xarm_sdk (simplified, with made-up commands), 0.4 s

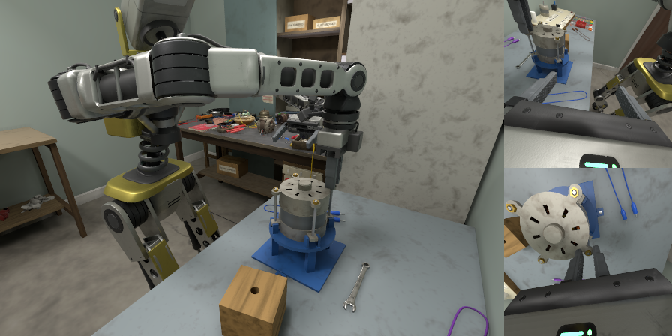R 536 -28 187, 0 0 -100, 15 99 0, 19. L 374 194 198, -18 -92 -35, -98 19 0, 110. Base. Camera 592 -540 426, -41 83 -39, 90 43 -2
right.set_servo_cartesian([536.0, -27.9, 187.4, 179.9, 0.1, 171.2])
right.set_gripper_position(147)
left.set_servo_cartesian([374.3, 194.1, 198.1, -179.4, -69.4, -101.7])
left.set_gripper_position(850)
base.move(0.0, 0.0, 0.0)

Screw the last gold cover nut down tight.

right.set_servo_cartesian([536.1, -28.0, 187.4, 179.8, 0.0, 188.5])
right.set_gripper_position(0)
left.set_servo_cartesian([374.3, 194.4, 197.9, -179.4, -69.4, -101.7])
base.move(0.1, -0.1, 0.0)
